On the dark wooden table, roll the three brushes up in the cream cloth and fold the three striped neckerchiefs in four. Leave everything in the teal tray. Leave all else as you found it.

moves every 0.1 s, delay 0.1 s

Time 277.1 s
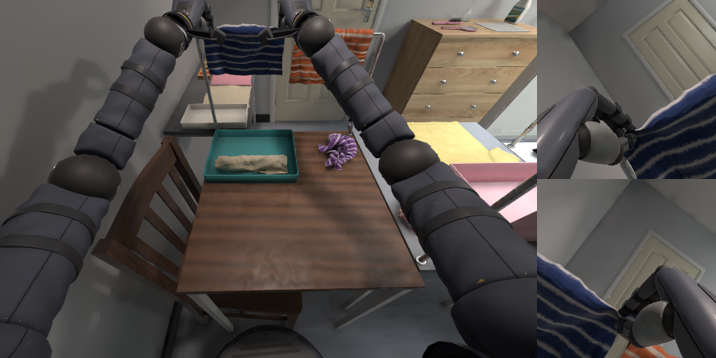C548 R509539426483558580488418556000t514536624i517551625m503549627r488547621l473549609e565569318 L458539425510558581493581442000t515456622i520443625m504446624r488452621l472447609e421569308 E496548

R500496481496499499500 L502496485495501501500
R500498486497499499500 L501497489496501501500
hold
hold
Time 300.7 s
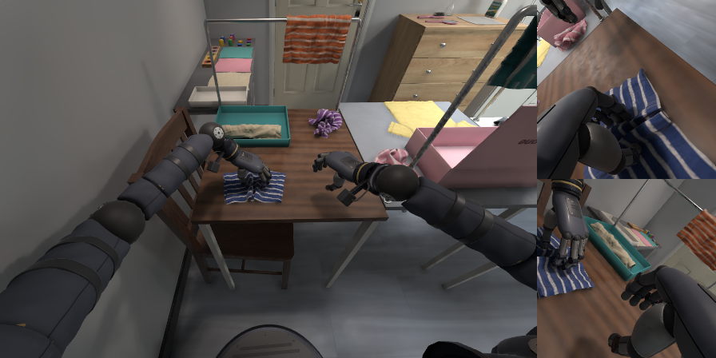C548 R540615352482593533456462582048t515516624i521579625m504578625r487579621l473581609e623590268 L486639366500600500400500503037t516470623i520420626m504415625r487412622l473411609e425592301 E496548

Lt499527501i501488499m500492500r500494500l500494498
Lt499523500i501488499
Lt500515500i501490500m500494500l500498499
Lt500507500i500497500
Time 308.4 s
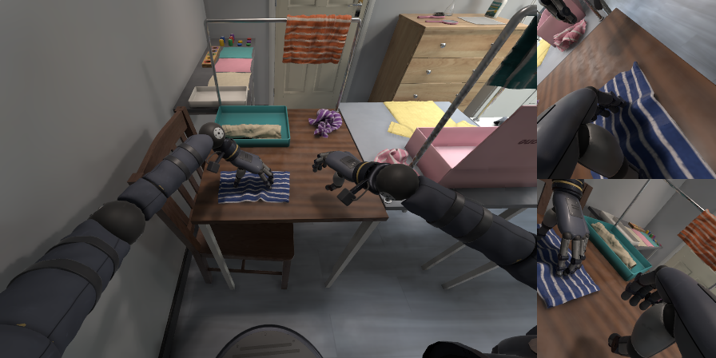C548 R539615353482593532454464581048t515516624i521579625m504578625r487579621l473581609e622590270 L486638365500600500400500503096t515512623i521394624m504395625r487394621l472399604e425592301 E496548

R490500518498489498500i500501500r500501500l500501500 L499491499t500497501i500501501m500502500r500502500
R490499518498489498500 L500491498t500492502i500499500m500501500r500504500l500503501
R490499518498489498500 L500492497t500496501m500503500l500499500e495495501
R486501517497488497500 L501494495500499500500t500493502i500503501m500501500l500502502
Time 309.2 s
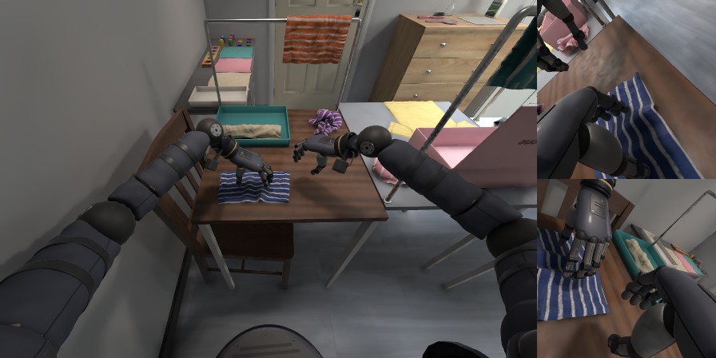C548 R528616368481597517425475561050t515514624i521579625m504580625r487580621l473582609e610588289 L486633362500600500400500502076t515494627i521406627m504402626r487402621l472401605e421592299 E496548

R479504515498485496500t500499500 L501499491t500498499i500504499m500504500r500506500l500505502
R479504516497485495500 L501499490499499500500t500497500i500503500m500504500r500505500l500504502
R478504516497485495500 L501499490t500493500i500506500m500505500r500506500l500504501
R478504516498485495500 L501499490500499500500t500497500i500503500m500505500r500505500l500505502
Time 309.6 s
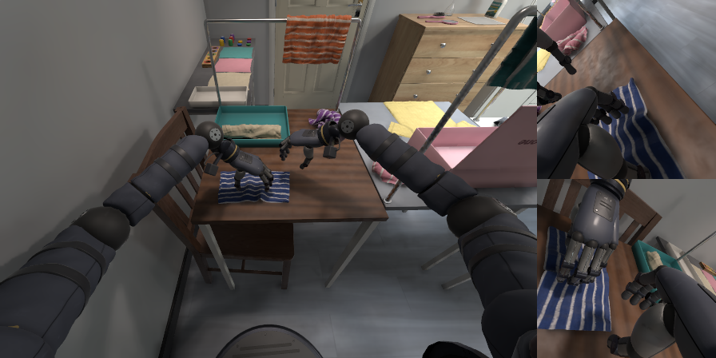C548 R519618374485598508412483543051t515514624i521579625m504580625r487580621l473582609e597587301 L487633357500600500400500501076t515498625i521408626m504406626r487409621l473407608e418594297 E496548

R478504514498485495500 L501499491t500497500m500505500r500504500l500506501
R478507508498488496500 L501500494t500497500i500503500m500505500l500504501
R478510502499492497500 Lm500505500r500502500l500503500
R479511500500493497500e479497508 Lt500497500i500503500m500504500
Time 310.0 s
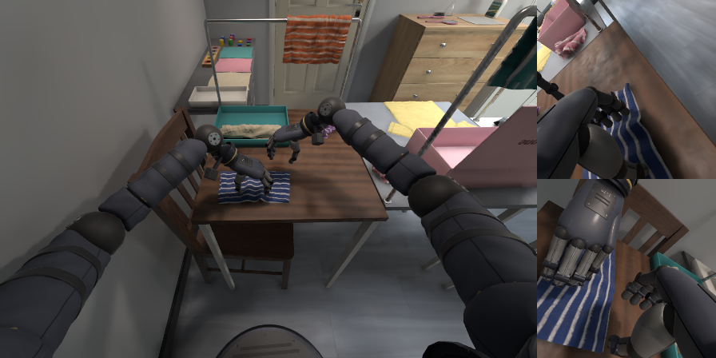C548 R510621380490600502403490524051t515513624i521579625m504580625r487580621l473582609e581584310 L487633354500600500400500500068t515495625i521411626m504412626r487414621l473413609e416595296 E496548

R478511499501493497500e479496508 L500501500t500497500i500503500m500504500r500502500l500502500
R478511499500493497500 Lt500497500
R477511499500494497500 Lt500497500i500503500m500502500r500502500l499502500
R477511499500494497500 L500501500t500497500i500503500
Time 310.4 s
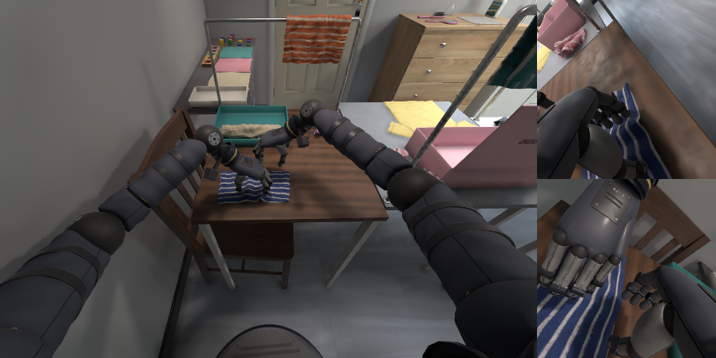C548 R500625379495600501401495514051t515513624i521579625m504580625r487580621l473582609e571582314 L487633354500600500400500500060t515491625i521415626m504417626r487416621l473415609e416595296 E496548

R478511499500493498500 Lt500497500i500504500m500502500r500502500l500501500
R478511500500493498500 L500501500t500495499i500502499m500502499
R479511500500494497500 Lt501482498i500508499m500506499
R487511499500496498500 Lt500496500i500503500m500502500
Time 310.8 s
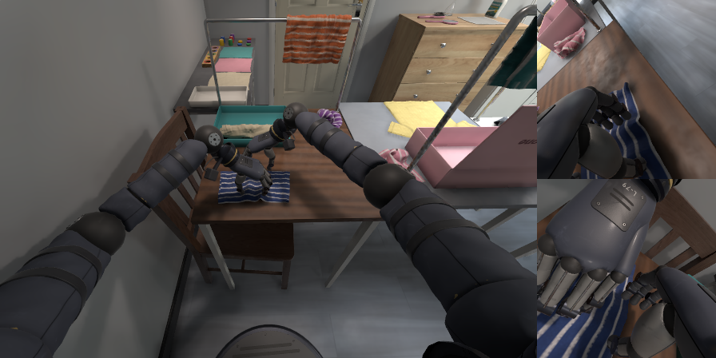C548 R491630379498600500400498504051t515513624i521579625m504580625r487580621l473582609e558581316 L487633354500600500400500500053t515487625i521419626m504419625r487418621l473417609e416595296 E496548

R496511499 L500500499t500504500i500499500m500499500
R500511500
R501511500 Lm500498500
R500509500
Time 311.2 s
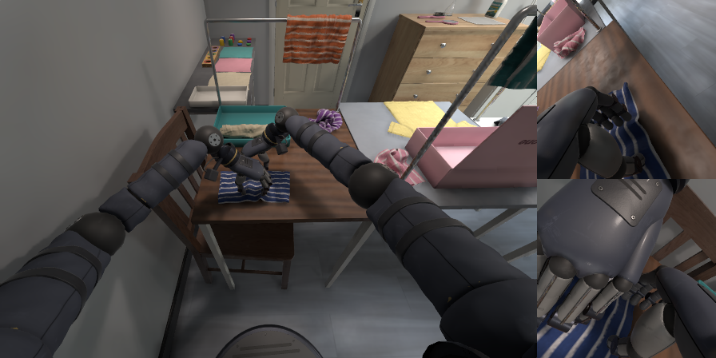C548 R487635379500600500400500500051t515513624i521579625m504580625r487580621l473582609e552581316 L487633354500600500400500500049t515485624i521420625m504420625r487419621l473417609e416595296 E496548

R500506500
R500504500
R500504500 L500500500
hold
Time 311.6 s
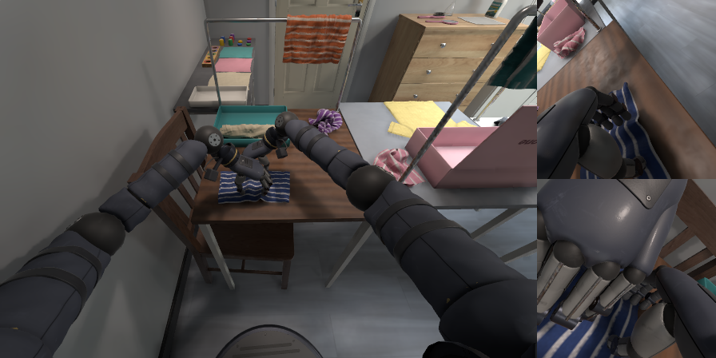C548 R487638379500600500400500500051t515513624i521579625m504580625r487580621l473582609e551582315 L487633354500600500400500500052t515487624i521420625m504420625r487419621l473417609e416595296 E496548

hold
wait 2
Rt500501500r500497500l500497500
R500501500t500509499i500496500m500498500r500495500l500495500
Rt501517498i500492500m500496500
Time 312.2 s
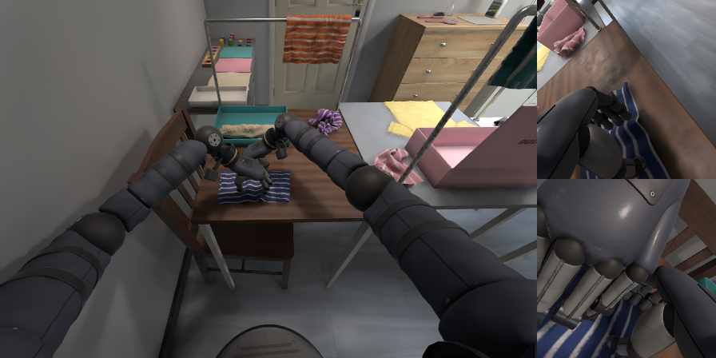C548 R487639379500600500400500500051t515514624i521579625m504580625r487579621l473580609e551583315 L487633354500600500400500500052t515487624i521420625m504420625r487419621l473417609e416595296 E496548

Rt501521497i499489499m500494500r500496500l500497500
Rt501514498m500494500r500496500l500496500
Rt500505499i500494499m500495499r500494500l500494500
Rt500499501m500496500r500494500l499494500
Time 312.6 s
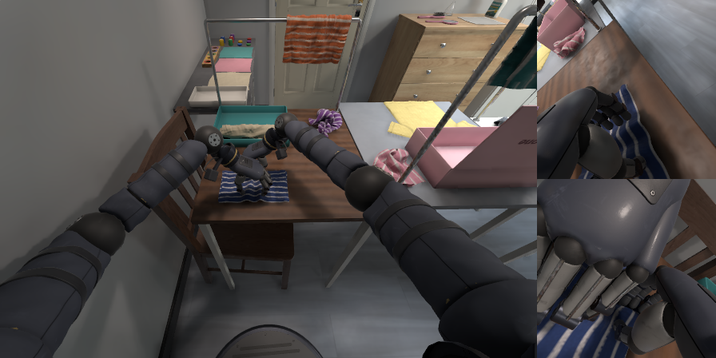C548 R487639379500600500400500500022t516534622i520569624m504573625r487573621l473575609e551583315 L487633354500600500400500500052t515487624i521420625m504420625r487419621l473417609e416595296 E496548

Rt499495501i500501500m500499500r500498500l499498500
Rt499490502i500505501m500502501r500503500l500503500
Rt499487502i500507501m500503501r500506500l500506500
Rm500504501
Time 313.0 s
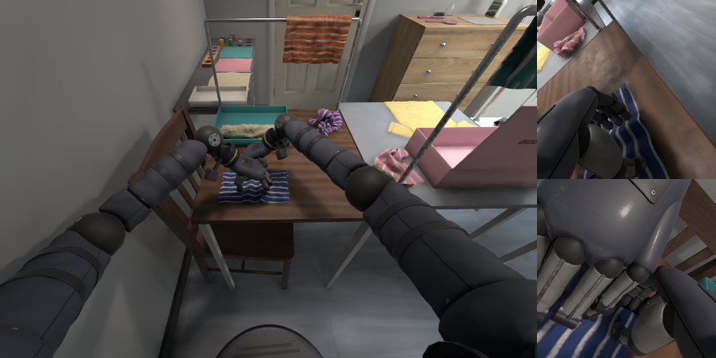C548 R487639379500600500400500500029t515527623i521570625m504572624r487571621l472573609e551583315 L487633354500600500400500500052t515487624i521420625m504420625r487419621l473417609e416595296 E496548

Rt500493501i500504501
Rt500495501m499503501
Rt500496500i500501500
Rt500499500i500499500r500498500l500498500
Rt500501500m500499500r500499500
Rt500506500i500497500r500494500l500494500
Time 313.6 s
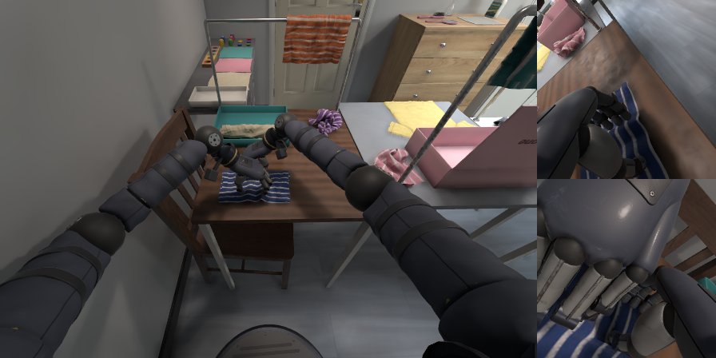C548 R487639379500600500400500500041t515519624i521574625m504575625r487575621l472577609e551583315 L487633354500600500400500500052t515487624i521420625m504420625r487419621l473417609e416595296 E496548

Rt501514498i500494499m500497500
Rt502522495i500489498m500494499
Rt502526492i500486497m500491498r500497500l500497500
Rt501517494r500496500l500496500
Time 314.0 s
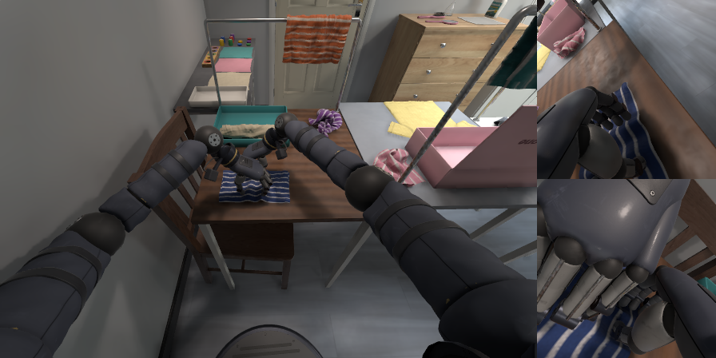C548 R487639379500600500400500500017t516536622i521565624m504570625r487569621l472571609e551583315 L487633354500600500400500500052t515487624i521420625m504420625r487419621l473417609e416595296 E496548

Rt498484504i500506502m500501501r500501500l500501500
Rt498479507i500508503m500502502r500501500l500501500
Rt499481506
Rt500494501i500504501
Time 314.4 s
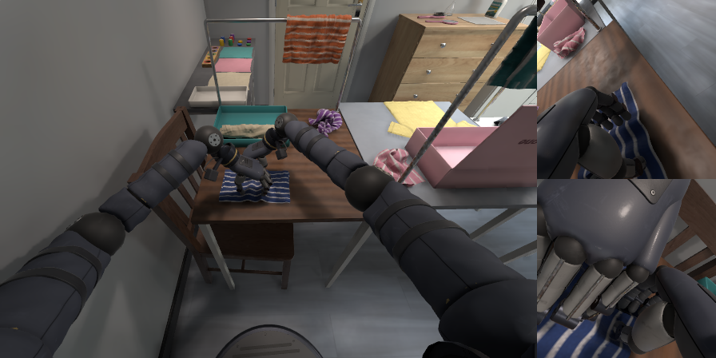C548 R487639379500600500400500500023t515529624i521565625m504567625r487568621l472570609e551583315 L487633354500600500400500500052t515487624i521420625m504420625r487419621l473417609e416595296 E496548

Rt500504500i500499500r500494500l500494500
Rt501510498i500495499m500498500r500493500l500493500
Rt501515496i500492498m500497499
Rt501513496i500493498m500497499
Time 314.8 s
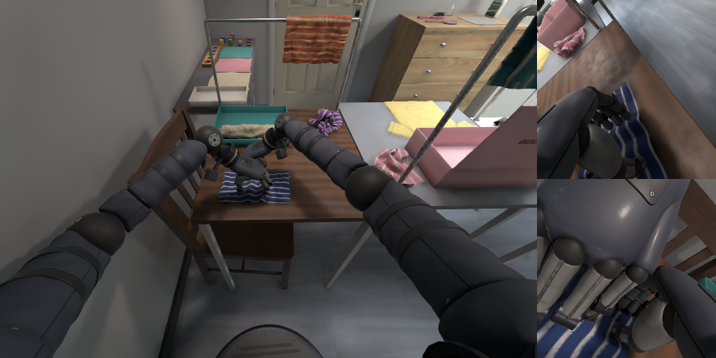C548 R487639379500600500400500500018t516533624i521564625m504566625r487562621l472564609e551583315 L487633354500600500400500500052t515487624i521419625m504420625r487419621l473417609e416595296 E496548

Rt499493502i500503501m500500501r500504500l500504500
Rt499488503
hold
Ri500503501
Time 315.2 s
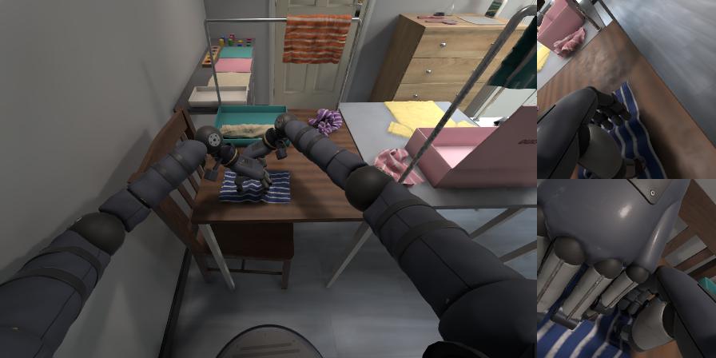C548 R487639379500600500400500500016t515533624i521563625m504565625r487564621l472567609e551583315 L487633354500600500400500500052t515487624i521419625m504420625r487419621l473417609e416595296 E496548

Ri500503500
R500499500t500497500i500504500m501502500r500501500l500501500 L501500500500499499500t500496500i500502500m500501500r500503500l500503500
R501495500500500501500t500498500 L502501500t501485499i500507500m500504500
R501491500t500498500i500503500m500504500r500502500l500502500 L503501500500500498500t500498500i500501500m500501500r500505500l500505500
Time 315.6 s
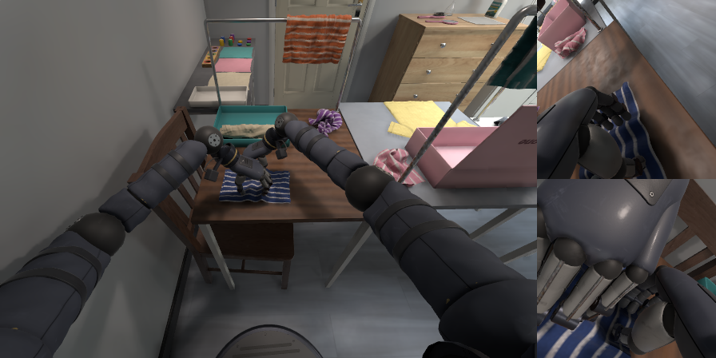C548 R487639379500600500400500500023t515528624i521566625m504565625r487566621l472568609e551583315 L487633354500600500400500500051t515486624i521420625m504420625r487419621l473417609e416596296 E496548

R501489500500500502500i500501500m500502500 L504501500t501487498i500508499m500505499
R502491500t500498500i500501500m499502500r500503500l500503500 L503501500500500499500t499502500i500503500m500503500
R504496500m500501500 L501501500t500493499i500504500m500502500r500503500l500503500
R505499500t500497500i500502500m500502500r500503500l500503500 L500502500t501485497i500508499m500504500r500505500l500505500
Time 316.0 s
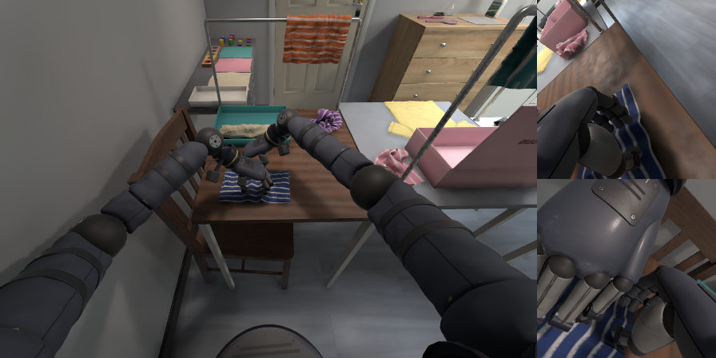C548 R488635379498600500400498500028t515526624i521568625m504569625r487569622l473571609e553582315 L489634354502600500400502499035t516476623i521427625m504425625r487424621l473422609e416596295 E496548

R506500499t500497500i500502500m500502500 L500502500t500503501i501500500m500501500
R505502499 L500503500t500491498i500507499m500505499
R503505500 L501505500t499510502i500498501m500502500
R500507500 L500507500m500502501
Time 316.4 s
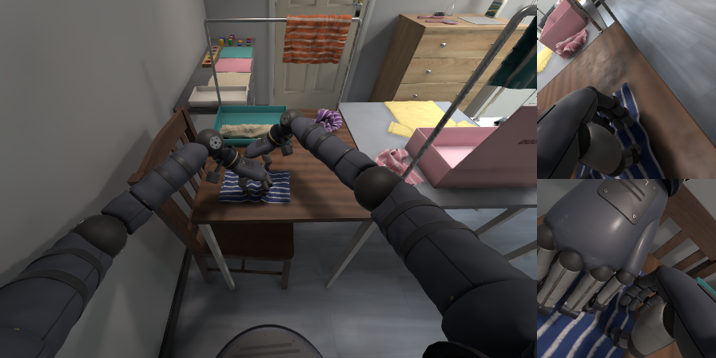C548 R490635379498600500400498500033t515523624i521570625m504571625r487571622l473573609e555583315 L489635354502600500400502499024t516469623i521432624m504428624r487429621l473427609e416597295 E496548

R499508500 L500507500
R500507500 L500506499
R500504500 L500504499
R500502500 L500503500
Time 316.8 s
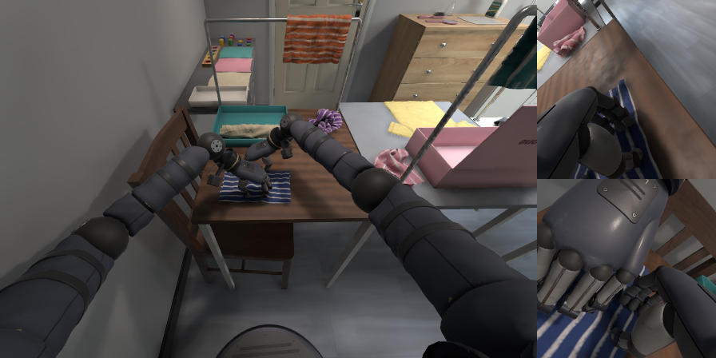C548 R490638379498600500400498500033t515523624i521570625m504571625r487571622l473573609e554584315 L489638354502600500400502499033t515477624i521430625m504429626r487429621l473427609e417598294 E496548

R500502500 L500502500
L500502500
L500501500
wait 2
R500501500
Rt501500501
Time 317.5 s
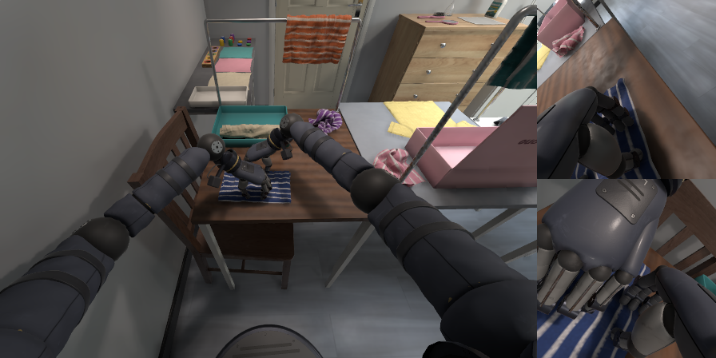C548 R490639379498600500400498500033t515523624i521570625m504571625r487571622l473573609e554584315 L489639354502600500400502499033t515477624i521430625m504429626r487429621l473427609e417598294 E496548

hold
R500502500500500499500 L500501500500500501500t500500501
Rt501505499i500497499m500498499r500494500l500494500 Lt500495500i500502500m500502500r500506500l499506500
Rt501514497i500492499m500496499 Lt501485496i500508498m500505498
Rt502521494i500489498m500494499 Lt502475492i500514496m500508497r500506500l500506500
Rm500495499r500497500l500497500 Lt502483495i500510498m500506498r500504500l500504500
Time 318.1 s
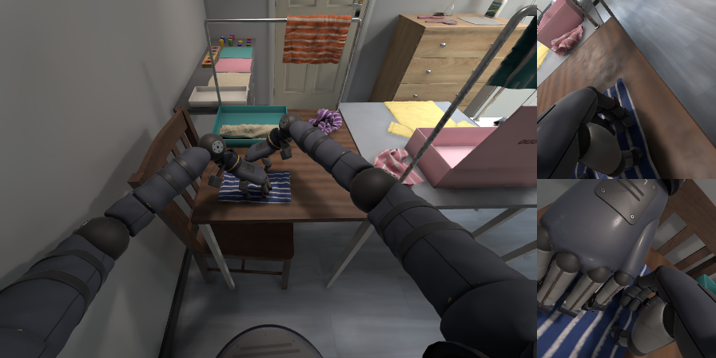C548 R490639379499600500400499500026t515527624i521567625m504569625r487567622l473569609e554584315 L489639354501600500400501499026t515472624i521432625m504431625r487433621l472431609e417598295 E496548

Rt501515495i500491498m500494499r500497500l500497500 Lt501488496i500507498m500505499
Rt500504499i500497499r500496500l500496500 Lt500498500i500502500m500503500r500503500l500503500
Rt500504500i500496499m500496500 Lt500496499i500504499m500504500r500504500l500503500
Rt500500501i500497500r500497500l500497500 Lt500500501i500502500m500502500l500503500
